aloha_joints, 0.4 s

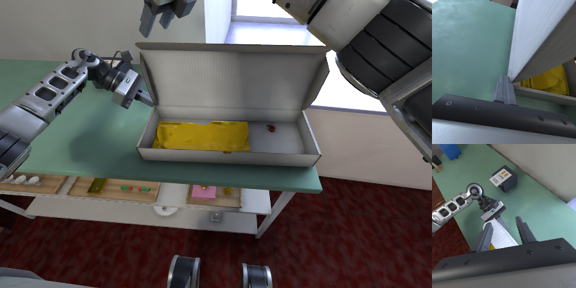R joints 94 -8 -65 55 -100 71 -1, 548 185 266, 30 59 -75, 89 -45 0, 50. L joints 55 40 -42 57 -73 86 -82, 550 232 42, 5 -79 -62, -100 -6 0, 0. Torso joints 316. Base. Camera 116 8 404, 63 7 -77, 10 -99 0
[0.954, 0.695, -0.727, 0.994, -1.282, 1.501, -1.438, 0.00, 1.633, -0.134, -1.131, 0.969, -1.754, 1.231, -0.025, 0.45, 0.316, 0.000, 0.000, 0.000]

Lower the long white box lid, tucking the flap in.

[0.954, 0.694, -0.727, 0.992, -1.282, 1.502, -1.439, 0.00, 1.595, -0.083, -1.158, 1.118, -1.786, 1.220, 0.070, 0.45, 0.316, 0.000, 0.000, 0.000]
